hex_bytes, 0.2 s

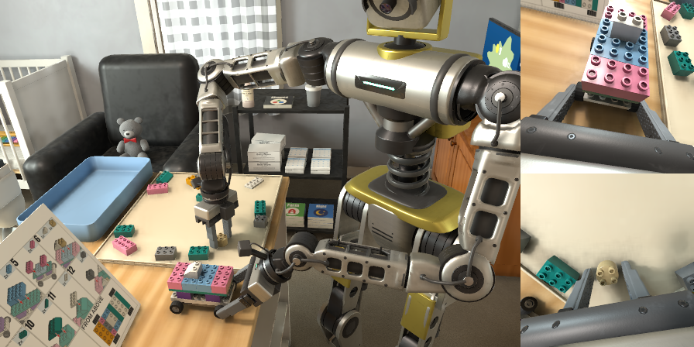R -141 661 900, 0 100 0, 59 0 81, 44. L -106 664 694, -75 64 13, 18 0 98, 89. Base. Camera 686, -3 47 88, 100 6 0

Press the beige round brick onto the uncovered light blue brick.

7FB802801800800800F9E8008008008008008005D1800800800
